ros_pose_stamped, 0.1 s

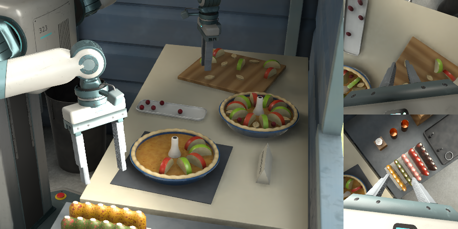R 577 -453 219, 15 -9 -99, -50 -87 0, 80. L 465 432 82, 0 -1 -100, -60 80 -1, 34. Base. Camera 1140 -1304 958, -37 78 -51, 90 43 1
right_pose: {position: {x: 0.5767, y: -0.4534, z: 0.2192}, orientation: {x: 0.963, y: -0.257, z: 0.083, w: 0.023}}
right_gripper: {position: 0.0802}
left_pose: {position: {x: 0.4650, y: 0.4319, z: 0.0825}, orientation: {x: -0.318, y: 0.948, z: -0.003, w: 0.000}}
left_gripper: {position: 0.0343}
base: {forward: 0.0000, left: 0.0000, turn_left: 0.000}

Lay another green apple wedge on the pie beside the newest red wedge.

right_pose: {position: {x: 0.5767, y: -0.4534, z: 0.2191}, orientation: {x: 0.963, y: -0.257, z: 0.082, w: 0.023}}
left_pose: {position: {x: 0.4430, y: 0.4969, z: 0.0796}, orientation: {x: -0.298, y: 0.955, z: 0.002, w: 0.000}}
